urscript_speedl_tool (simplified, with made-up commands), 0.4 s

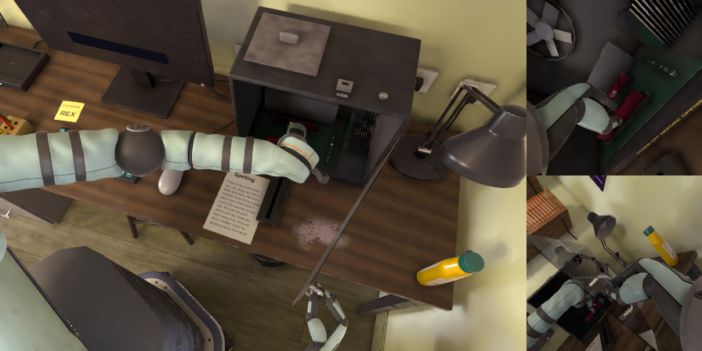R 87 614 74, -33 -4 94, 94 0 33, 0, tips 13 41 102, 18 43 106, 4 35 102. L 67 737 432, -16 97 21, -24 16 -96, 0, tips 9 -35 102, 17 -47 105, 0 -48 105. Camera 789, 0 90 43, 100 0 0

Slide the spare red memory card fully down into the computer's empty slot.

right: speedl(in_tool([-0.001, 0.002, 0.001, 0.00, 0.00, 0.00]), a=5)
right: rq_move(255)
right: set_thumb([-0.001, -0.001, -0.003])
right: set_index([0.000, 0.000, 0.000])
right: set_middle([0.000, 0.000, 0.000])
left: speedl(in_tool([-0.002, -0.002, -0.021, 0.00, 0.00, 0.00]), a=5)
left: rq_move(238)
left: set_thumb([-0.009, 0.048, 0.018])
left: set_index([0.002, -0.039, 0.014])
left: set_middle([-0.006, -0.025, 0.009])
